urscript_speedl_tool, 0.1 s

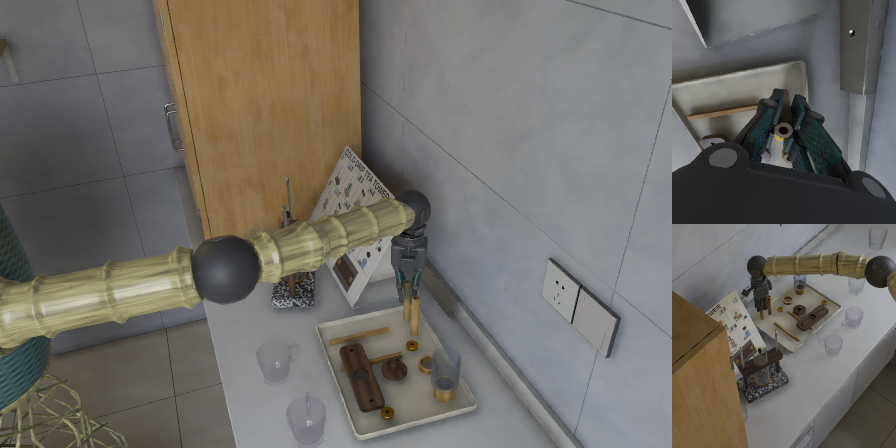R 137 892 1098, -1 100 -1, 98 1 -19, 13. Camera 1775, -2 53 85, 100 4 0

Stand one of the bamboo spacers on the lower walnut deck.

speedl(in_tool([0.003, -0.017, -0.182, 0.00, 0.00, 0.00]), a=5)
rq_move(237)
